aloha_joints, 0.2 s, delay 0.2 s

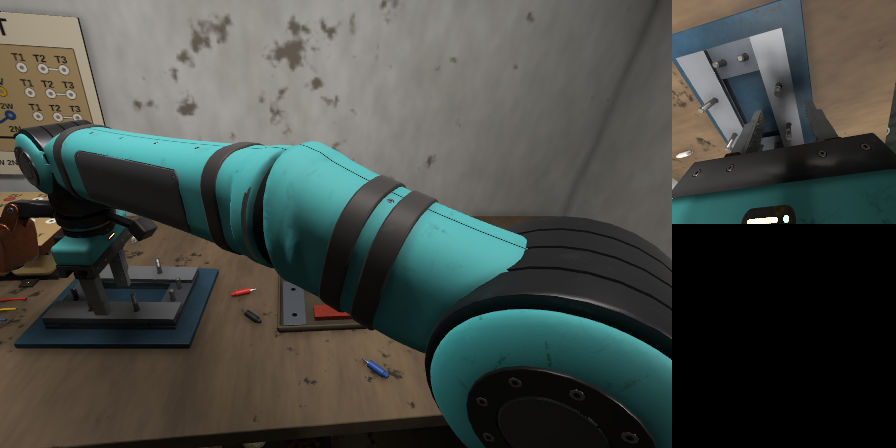R joints -64 28 69 -1 83 -36, 445 780 76, 1 -1 -100, -99 -17 -1, 56. Camera 53 405 465, 87 6 -48, 11 -99 7
[-1.116, 0.482, 1.209, -0.011, 1.448, -0.627, 0.51]

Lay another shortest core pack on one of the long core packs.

[-1.029, 0.346, 1.363, -0.010, 1.432, -0.680, 0.51]
